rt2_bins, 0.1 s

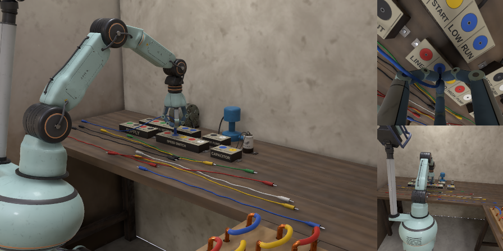R 536 -26 69, 0 0 -100, 33 -94 0, 7, tips 0 -11 133, 10 6 133, -10 6 133. Base. Camera -747 -1244 560, 72 64 -26, 66 -75 -1

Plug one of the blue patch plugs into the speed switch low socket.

0 128 128 128 128 128 128 255 128 131 127 124 126 126 132 126 125 128 128 128
